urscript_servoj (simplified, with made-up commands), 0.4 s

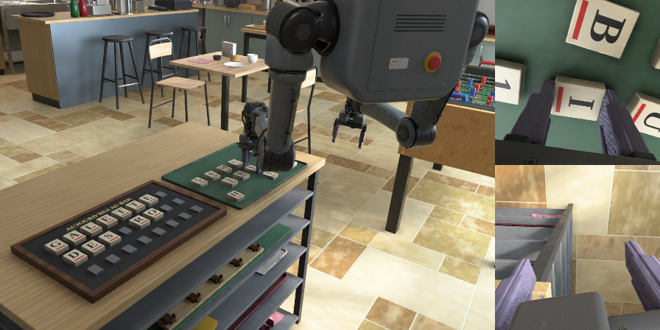R joints 11 1 0 89 10 -96 32, 509 -265 58, 7 0 -100, -67 -74 -5, 94. L joints 4 0 -16 92 15 -95 -50, 447 162 20, 1 0 -100, 77 63 0, 46. Torso joints 559. Base. Camera -928 718 688, 85 -33 -41, -34 -94 5
right: servoj([0.1864, 0.0206, -0.0086, 1.5595, 0.1773, -1.6748, 0.5662])
right: rq_move(0)
left: servoj([0.0703, 0.0051, -0.2729, 1.5995, 0.2699, -1.6635, -0.8803])
left: rq_move(131)
set_torso([0.559])
set_base([0.000, 0.000, 0.0000])

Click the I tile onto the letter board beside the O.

right: servoj([0.1855, 0.0202, -0.0093, 1.5601, 0.1775, -1.6747, 0.5666])
left: servoj([0.0568, 0.0394, -0.2594, 1.7298, 0.2633, -1.7764, -0.8842])
left: rq_move(140)
set_base([0.000, 0.000, -0.0001])
